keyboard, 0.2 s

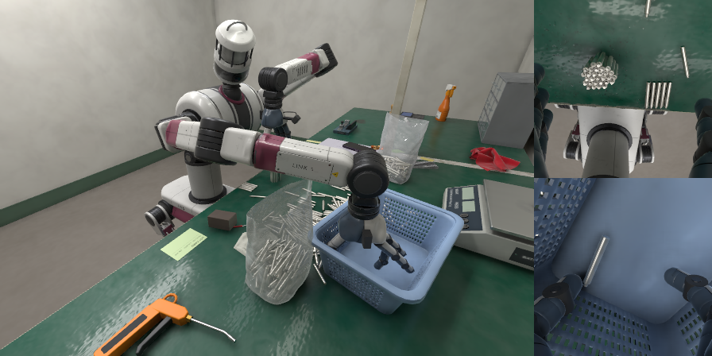R 197 454 404, 7 100 -1, 99 -7 -12, 74, tips 0 -47 145, 23 102 129, 0 45 146, -23 102 129. L 16 341 832, 0 100 0, -56 0 -83, 126, tips 0 76 145, 23 -74 147, 0 -74 147, -23 -74 147. Camera 492, -1 49 87, 100 3 0

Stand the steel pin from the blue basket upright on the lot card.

R> a1 f1
